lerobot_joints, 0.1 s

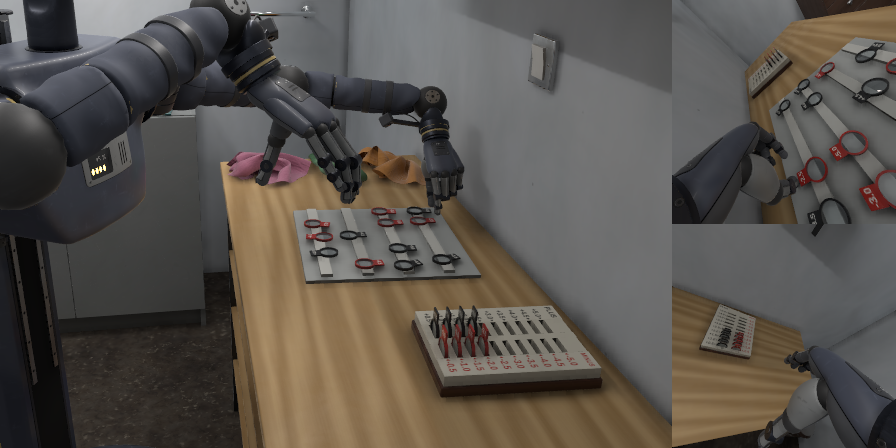R joints 107 40 -76 116 -104 97 -107, 494 -119 314, 0 0 -100, 100 0 0, 96, tips 15 -12 123, 21 106 124, 4 106 125, -13 107 122, -28 104 102. L joints 67 64 -67 49 119 -77 -86, 559 515 58, 6 -1 -100, -44 90 -3, 17, tips 15 -25 124, 15 -69 126, 7 -44 74, -10 -40 66, -21 -40 59. Torso joints 638. Base. Camera 782 -933 627, -27 88 -39, 95 30 3
{"right_j1.pos": 106.7, "right_j2.pos": 40.3, "right_j3.pos": -76.4, "right_j4.pos": 115.9, "right_j5.pos": -103.8, "right_j6.pos": 96.7, "right_j7.pos": -107.0, "right_grip.pos": 100, "right_thumb_x.pos": 14.9, "right_thumb_y.pos": -12.0, "right_thumb_z.pos": 123.1, "right_index_x.pos": 21.1, "right_index_y.pos": 105.6, "right_index_z.pos": 124.2, "right_middle_x.pos": 4.0, "right_middle_y.pos": 106.3, "right_middle_z.pos": 125.3, "right_ring_x.pos": -12.5, "right_ring_y.pos": 106.7, "right_ring_z.pos": 121.6, "right_little_x.pos": -28.1, "right_little_y.pos": 104.4, "right_little_z.pos": 102.2, "left_j1.pos": 66.8, "left_j2.pos": 63.5, "left_j3.pos": -66.8, "left_j4.pos": 49.3, "left_j5.pos": 119.4, "left_j6.pos": -77.4, "left_j7.pos": -86.4, "left_grip.pos": 17, "left_thumb_x.pos": 15.2, "left_thumb_y.pos": -25.0, "left_thumb_z.pos": 124.3, "left_index_x.pos": 15.3, "left_index_y.pos": -69.4, "left_index_z.pos": 125.6, "left_middle_x.pos": 6.5, "left_middle_y.pos": -43.7, "left_middle_z.pos": 74.5, "left_ring_x.pos": -9.6, "left_ring_y.pos": -40.3, "left_ring_z.pos": 65.7, "left_little_x.pos": -21.1, "left_little_y.pos": -39.6, "left_little_z.pos": 59.3, "t1.pos": 637.8, "forward.pos": 0.0, "left.pos": 0.0, "turn_left.pos": 0.0}

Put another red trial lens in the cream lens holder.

{"right_j1.pos": 106.7, "right_j2.pos": 40.3, "right_j3.pos": -76.5, "right_j4.pos": 115.9, "right_j5.pos": -103.8, "right_j6.pos": 96.7, "right_j7.pos": -107.0, "right_grip.pos": 100, "right_thumb_x.pos": 14.9, "right_thumb_y.pos": -12.0, "right_thumb_z.pos": 123.1, "right_index_x.pos": 21.1, "right_index_y.pos": 105.6, "right_index_z.pos": 124.3, "right_middle_x.pos": 3.9, "right_middle_y.pos": 106.3, "right_middle_z.pos": 125.3, "right_ring_x.pos": -12.6, "right_ring_y.pos": 106.7, "right_ring_z.pos": 121.6, "right_little_x.pos": -28.2, "right_little_y.pos": 104.3, "right_little_z.pos": 102.2, "left_j1.pos": 66.2, "left_j2.pos": 62.8, "left_j3.pos": -66.5, "left_j4.pos": 46.2, "left_j5.pos": 119.7, "left_j6.pos": -78.4, "left_j7.pos": -88.7, "left_grip.pos": 17, "left_thumb_x.pos": 15.3, "left_thumb_y.pos": -24.8, "left_thumb_z.pos": 124.3, "left_index_x.pos": 15.2, "left_index_y.pos": -68.5, "left_index_z.pos": 125.5, "left_middle_x.pos": 6.5, "left_middle_y.pos": -43.9, "left_middle_z.pos": 74.6, "left_ring_x.pos": -9.6, "left_ring_y.pos": -40.2, "left_ring_z.pos": 65.2, "left_little_x.pos": -20.9, "left_little_y.pos": -39.6, "left_little_z.pos": 59.4, "t1.pos": 637.8, "forward.pos": 0.0, "left.pos": 0.0, "turn_left.pos": 0.0}
